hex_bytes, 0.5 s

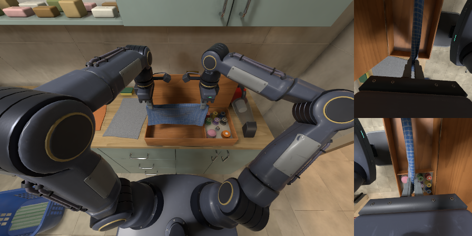R 120 406 383, 0 100 2, 0 -2 100, 7. L -123 405 383, 0 100 2, 0 2 -100, 7. Base. Head 0 53. Camera 651, 0 80 61, 100 0 0

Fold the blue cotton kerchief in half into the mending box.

7FE9418666118097FEF638086B68699E6801801F69800800800800800
